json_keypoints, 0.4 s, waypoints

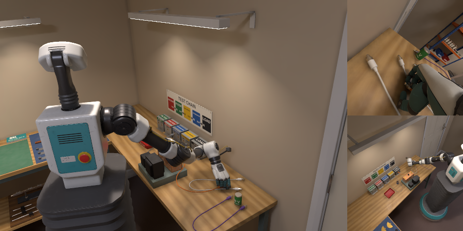R 201 -648 -4, -1 1 -100, -96 -28 1, 14, tips 17 27 107, 18 67 108, 6 43 74, -10 41 66, -22 39 59. Base. Camera -981 -287 997, 91 -9 -41, -12 -99 -6
{"arm": {"points": [202.5, -648.6, 115.8, 217.2, -643.1, -4.3, 184.9, -652.4, -4.0], "thumb": [17.4, 26.7, 106.5], "index": [17.7, 67.1, 107.5], "middle": [6.3, 43.5, 74.4], "ring": [-10.0, 40.7, 65.8], "little": [-21.6, 38.8, 59.5]}, "base": [0.0, 0.0, 0.000]}

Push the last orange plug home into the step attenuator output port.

{"arm": {"points": [190.5, -613.7, 111.2, 211.1, -625.9, -7.6, 178.7, -635.2, -7.4], "thumb": [17.4, 26.5, 106.7], "index": [17.6, 67.1, 107.8], "middle": [6.3, 43.5, 74.5], "ring": [-10.5, 41.0, 65.0], "little": [-21.0, 38.9, 58.7]}, "base": [0.1, -0.2, 0.000]}
